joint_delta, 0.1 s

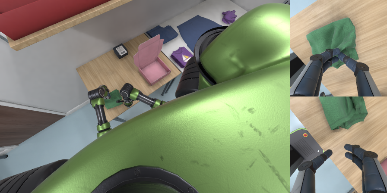R joints -32 -13 113 23 -106 58, 350 -32 883, 34 1 -94, 86 -41 31, 30, tips 0 -25 145, 12 23 147, -12 23 147. L joints -17 -3 102 9 -60 166, 489 84 878, 0 0 -100, 87 -49 -1, 0, tips 0 6 146, 12 -5 147, -12 -6 147. Torso joints 723. Base. Camera 75 -29 1700, 26 -18 -95, -56 -83 0

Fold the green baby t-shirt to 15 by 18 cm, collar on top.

R500500500500500500501t500500500i500500500m500500501 L502497504502500498501t500474483i500520489m500521488 B500500500
